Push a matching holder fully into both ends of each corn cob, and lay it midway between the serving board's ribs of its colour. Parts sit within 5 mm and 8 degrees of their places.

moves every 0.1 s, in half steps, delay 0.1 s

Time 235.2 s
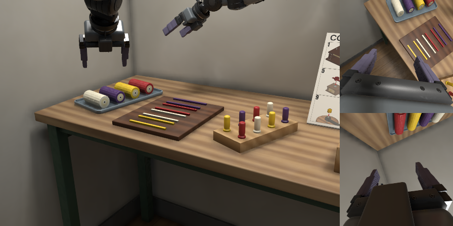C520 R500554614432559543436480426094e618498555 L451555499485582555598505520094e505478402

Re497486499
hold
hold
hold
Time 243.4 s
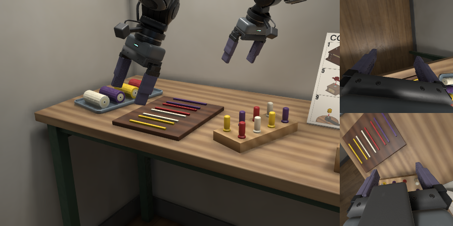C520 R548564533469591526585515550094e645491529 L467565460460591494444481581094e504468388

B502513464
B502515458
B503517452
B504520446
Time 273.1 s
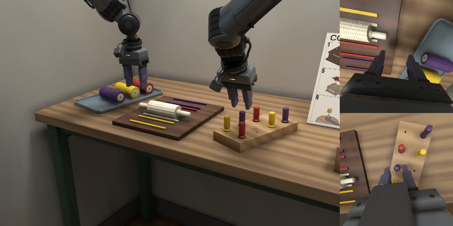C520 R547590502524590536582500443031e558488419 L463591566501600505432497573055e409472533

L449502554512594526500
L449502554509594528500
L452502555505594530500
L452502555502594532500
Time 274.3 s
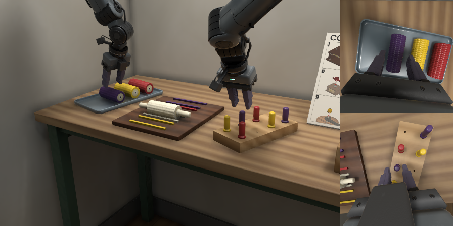C520 R547590502524590535582500443031e558488419 L440596592473592529573500568055e414466560

hold
hold
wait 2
R501508502 L501508502
R502518503 L499518503
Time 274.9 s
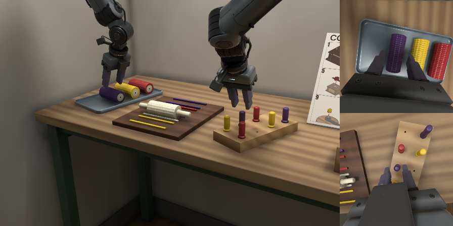C520 R547590502524590535582500443031e558488419 L440596592473592529573500568055e415467560

R504532507498500501500e503510522 L496534505
R504544507e502514532 L494544506500502500500
R507546507e497512533 L495544508
R505538504500500500469e496510527 L494536506502500499460
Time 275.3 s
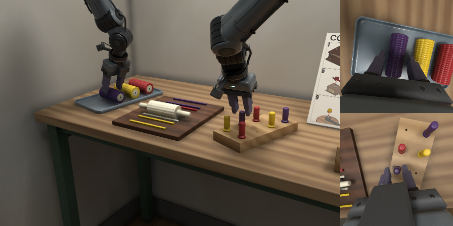C520 R548598504524591535582500443031e557490425 L439604593473592529574500568055e421473559

R502522503e498508518 L497524502500500500460
R501512502 L498512501500500500460
L501504502
L500500500500500500460
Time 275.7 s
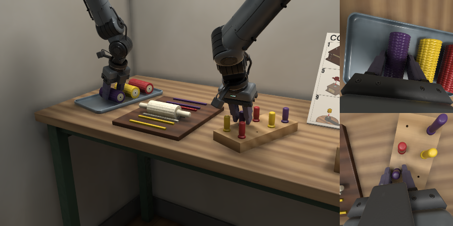C520 R548603505524591535582500443017e557491428 L438609594474592529574500568047e423475558

L500500500500500500490
L500500500500500500490
L500500500500500500490
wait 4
R499486498 L500488500
R499468498 L500472500
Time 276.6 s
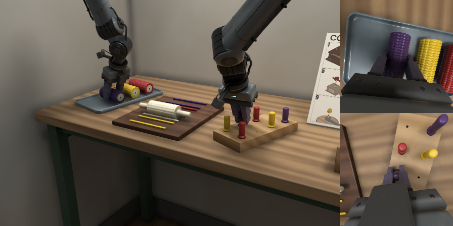C520 R548602504524591535582500443017e557491427 L439608594474592529574500568046e422474558

R500440500 L502446499
R499418503 L513426494496498498500
R497420509501500502500 L540432481489496490500
R493434519504500507500 L570452469483494485500
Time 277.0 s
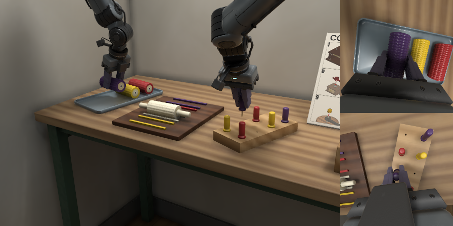C520 R547584506522591536582502443017e559488418 L445593591478595524572500569046e413465561

R488446541510498515500 L593468459479492483500
R481452562516498525500e524500494 L603476452477492479500
R475452576521498529500 L605480453476492478500
R474452577522496531500 L605480453476490478500
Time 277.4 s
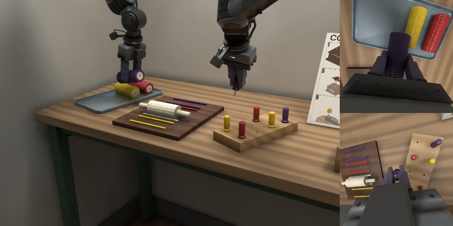C520 R544575517508589545581521445017e563488416 L464588582490599508568501573046e415467561

R472450578521496532500 L607478452476490478500
R475448578521496532500 L607478452476492478500
R473448580522496534500 L605478453474492479500
R473448580522496534500 L605478453474490479500
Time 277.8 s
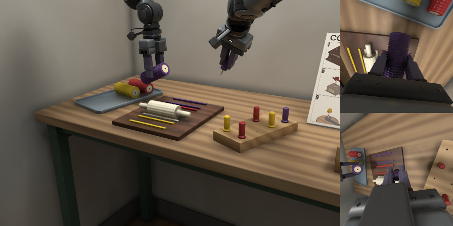C520 R538563535486580559574548453017e565489419 L488583571507599489564504577046e422473559

R474452577521496532500 L605476453476490478500
R472460571519496528500 L599476454477492479500
R471480555514498522500 L578480466482494483500
R476498537509498513500 L552488478488496489500
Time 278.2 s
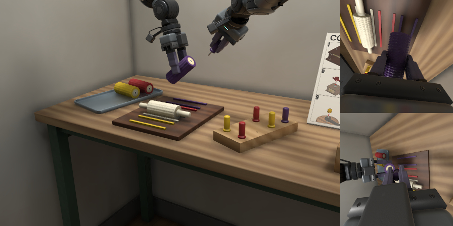C520 R532555550469566568563568463017e564492427 L509579562523594474559508580046e430479558

R483506521 L525494486494498494500
R491508508
hold
L498500501
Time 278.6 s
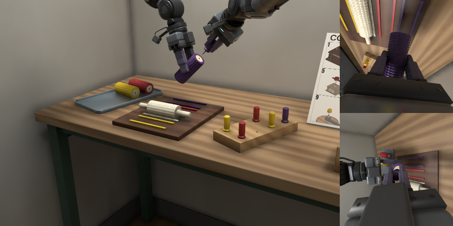C520 R529556552467565569562570464017e563493430 L513578560526592472559508580046e431480558

hold
hold
R499502503 L500498500
R499506506
R495512508
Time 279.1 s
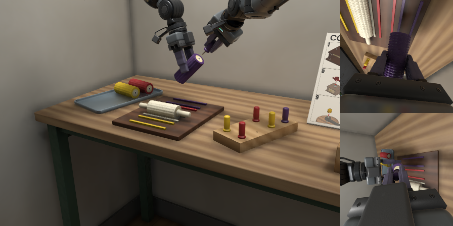C520 R529557553467565569562570464017e563493431 L513578560526592472559508580046e431480558

R489516509
R484520508 L500498500
R482520509 L502496499499500498500
R484520508 L507494496498500497500
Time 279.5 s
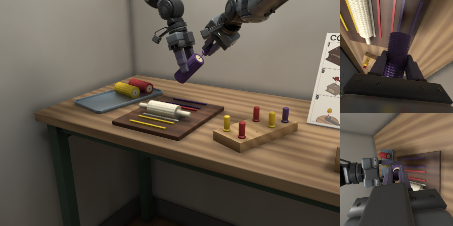C520 R526560555467564569562570464017e561494434 L512578560525593472559508581046e431480558

R484520508 L508490495498500497500
R481520508 L510488493497500495500
R480522506 L513484491496500493500
R482522505 L515484493496500493500
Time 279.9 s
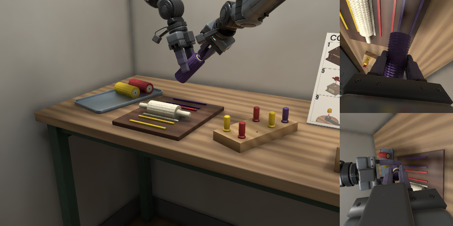C520 R523563557467564570562570464017e559494437 L512577560526592471558509581047e431480558

R482522502 L520482490
hold
hold
R488514500 L519482492
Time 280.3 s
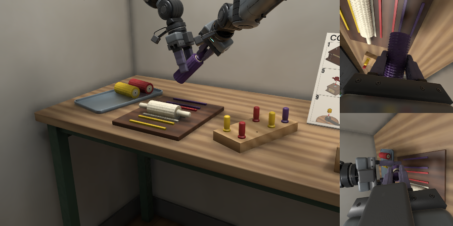C520 R523564557468564570561570464017e559494437 L512578560525592471557510581046e431480558

R491510501 L516486495497502492500
R497506502500500500500 L506492498499500498500
R501500502500500500515 L501498502500500500500
R503500501500500500500 L498500501
